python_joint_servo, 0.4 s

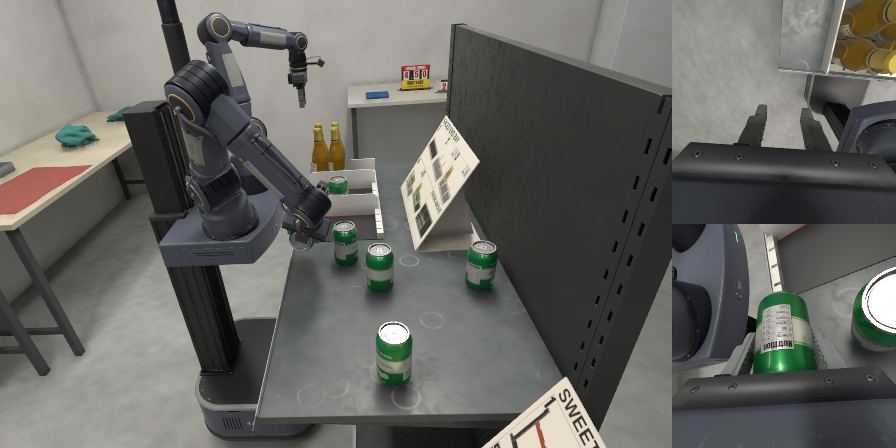R joints 46 22 16 118 8 64 -109, 286 -242 98, -22 67 -71, 93 -9 -37, 65. L joints 32 -13 -10 102 -17 77 -40, 228 471 276, 0 0 -100, 1 -100 0, 40. Torso joints 576. Base. Camera 442 -1154 652, -6 86 -50, 100 3 -7
right.servo_j([0.801, 0.384, 0.275, 2.067, 0.144, 1.110, -1.909])
right.gripper.move(0.065)
left.servo_j([0.558, -0.232, -0.173, 1.789, -0.305, 1.352, -0.692])
left.gripper.move(0.040)
torso.move(0.576)
base.move(0.000, 0.000, 0.000)

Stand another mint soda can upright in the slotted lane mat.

right.servo_j([0.332, 0.248, 0.382, 2.147, 0.011, 1.048, -1.138])
right.gripper.move(0.055)
left.servo_j([0.558, -0.232, -0.174, 1.788, -0.304, 1.352, -0.693])
